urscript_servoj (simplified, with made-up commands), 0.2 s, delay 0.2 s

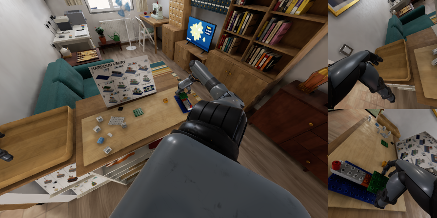R joints -17 57 34 69 92 -86 -83, 302 -671 65, 0 -1 -100, 75 66 -1, 32, tips 17 14 109, 27 80 112, 6 45 65, -13 42 58. L joints 48 39 -34 115 35 -100 55, 597 107 312, 0 0 -100, -100 0 0, 96, tips 17 13 122, 29 -106 123, 6 -107 125, -18 -107 121. Torso joints 757. Base. Head -58 51. Camera 91 -64 657, 34 -53 -78, -85 -53 0
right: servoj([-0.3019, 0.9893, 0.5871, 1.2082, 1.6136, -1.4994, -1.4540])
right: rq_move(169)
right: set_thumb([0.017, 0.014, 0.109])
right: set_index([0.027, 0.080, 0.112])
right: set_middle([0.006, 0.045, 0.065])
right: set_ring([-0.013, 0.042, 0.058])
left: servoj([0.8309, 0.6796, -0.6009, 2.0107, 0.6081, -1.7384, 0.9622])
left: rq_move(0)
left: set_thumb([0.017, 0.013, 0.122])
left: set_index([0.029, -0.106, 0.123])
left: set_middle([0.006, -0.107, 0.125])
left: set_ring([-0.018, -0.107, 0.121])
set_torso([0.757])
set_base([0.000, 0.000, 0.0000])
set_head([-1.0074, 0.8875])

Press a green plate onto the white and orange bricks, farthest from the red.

right: servoj([-0.3057, 0.9863, 0.5894, 1.2035, 1.6143, -1.5007, -1.4613])
right: rq_move(209)
right: set_thumb([0.017, 0.018, 0.108])
right: set_index([0.026, 0.075, 0.110])
right: set_ring([-0.013, 0.041, 0.059])
left: servoj([0.8323, 0.6785, -0.6020, 2.0103, 0.6077, -1.7395, 0.9629])
